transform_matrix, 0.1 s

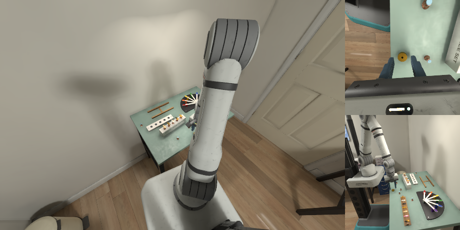R 336 -191 40, 0 0 -100, 94 35 0, 40. Camera -5 120 706, 60 -25 -76, -39 -92 0
matrix: -0.347 0.938 -0.005 0.336 0.938 0.347 0.002 -0.191 0.004 -0.004 -1.000 0.040; gripper: 0.040

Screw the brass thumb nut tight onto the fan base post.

matrix: -0.347 0.938 -0.004 0.336 0.938 0.347 0.002 -0.192 0.003 -0.004 -1.000 0.025
